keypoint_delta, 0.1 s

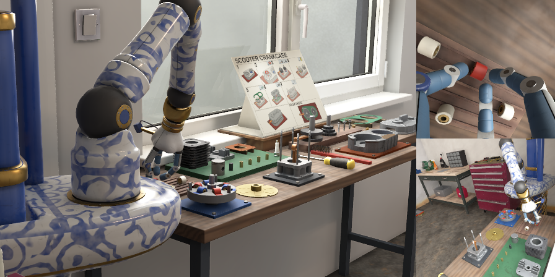R -134 530 1880, -26 94 23, 67 1 74, 23, tips 0 -33 146, 12 6 147, -11 7 147. Base. Camera 567, 0 22 98, 100 -1 0

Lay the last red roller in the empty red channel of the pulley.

R499509500i500500500m501500500 B500500500
